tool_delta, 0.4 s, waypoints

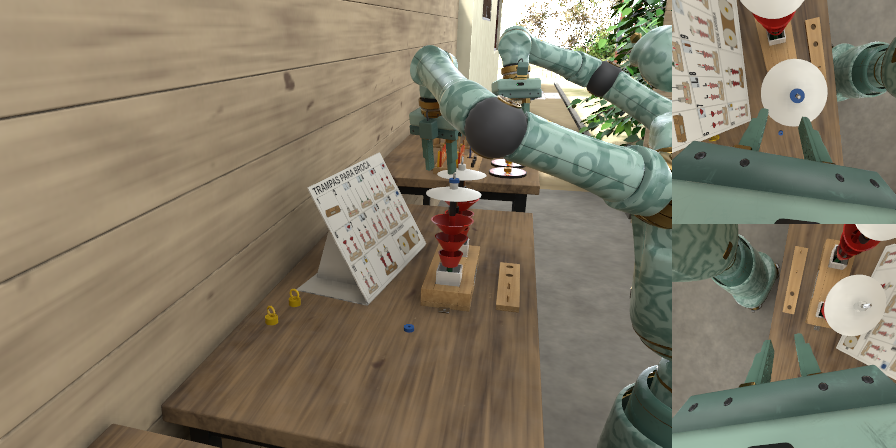R 450 236 1388, 3 96 -26, -99 0 -11, 30. L 219 273 1159, 14 98 17, 74 1 -68, 44. Base. Camera 1344, -1 33 95, 100 2 0

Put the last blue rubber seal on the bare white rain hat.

R500500500 L381517598502490489500 B500500500
